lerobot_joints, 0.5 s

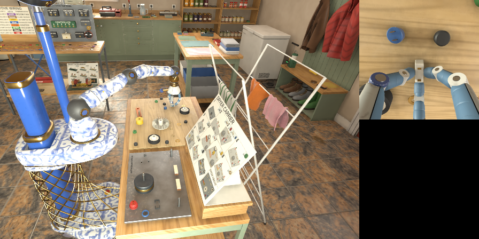R joints -43 70 -33 36 32 79 -42, 602 356 30, 0 0 -100, 42 91 0, 18, tips 0 -16 146, 15 9 146, -15 9 146. Torso joints 527. Base. Camera 410 -1040 837, 14 82 -56, 99 -15 4
{"j1.pos": -42.8, "j2.pos": 70.3, "j3.pos": -33.4, "j4.pos": 35.8, "j5.pos": 32.1, "j6.pos": 79.1, "j7.pos": -41.8, "grip.pos": 12, "thumb_x.pos": 0.0, "thumb_y.pos": -16.4, "thumb_z.pos": 146.4, "index_x.pos": 14.8, "index_y.pos": 8.6, "index_z.pos": 146.5, "middle_x.pos": -14.5, "middle_y.pos": 8.6, "middle_z.pos": 146.4, "t1.pos": 527.3, "forward.pos": 0.0, "left.pos": 0.0, "turn_left.pos": 0.0}

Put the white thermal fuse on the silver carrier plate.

{"j1.pos": -42.9, "j2.pos": 70.3, "j3.pos": -33.4, "j4.pos": 35.9, "j5.pos": 32.1, "j6.pos": 79.1, "j7.pos": -41.8, "grip.pos": 0, "thumb_x.pos": 0.0, "thumb_y.pos": -14.9, "thumb_z.pos": 145.6, "index_x.pos": 12.0, "index_y.pos": 7.1, "index_z.pos": 145.6, "middle_x.pos": -11.8, "middle_y.pos": 7.0, "middle_z.pos": 145.5, "t1.pos": 527.3, "forward.pos": 0.1, "left.pos": -0.1, "turn_left.pos": 0.0}
